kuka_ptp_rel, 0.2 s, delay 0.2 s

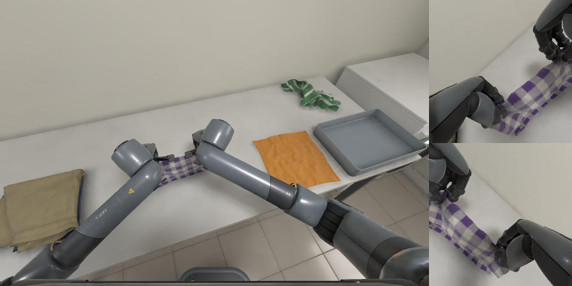R joints 30 19 -53 101 14 -73 40, 534 46 926, -4 -2 -100, 90 42 -4, 0, tips 17 43 121, 25 58 125, 6 60 124, -13 54 121. L joints -1 36 -31 124 1 -84 57, 476 214 927, -5 1 -100, -96 -27 5, 0, tips 17 -42 122, 24 -58 125, 6 -58 124, -13 -52 121. Torso joints 755. Base. Head 0 52. Camera 125 0 1503, 62 0 -78, 0 -100 0

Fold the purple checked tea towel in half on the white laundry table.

R: PTP_REL {A1 -0.06, A2 -0.04, A3 -0.07, A4 -0.11, A5 -0.10, A6 0.13, A7 0.03}
L: PTP_REL {A1 -0.13, A2 -0.01, A3 -0.08, A4 -0.05, A5 -0.22, A6 0.25, A7 0.11}
